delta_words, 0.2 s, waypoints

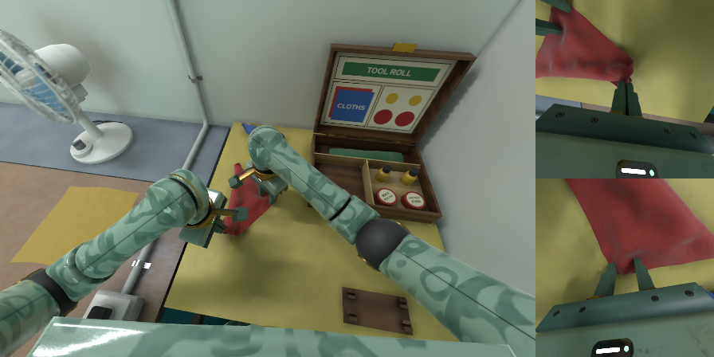R -2 533 319, 0 100 1, -68 0 73, 32. L -120 494 205, 10 98 17, -31 19 -93, 2. Base. Head 3 54. Camera 1329, 0 81 58, 100 0 0

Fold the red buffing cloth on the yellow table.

R down 2 tipaway 0 open 3 L right 1 tipaway 0 close 1 B500500500 E501500
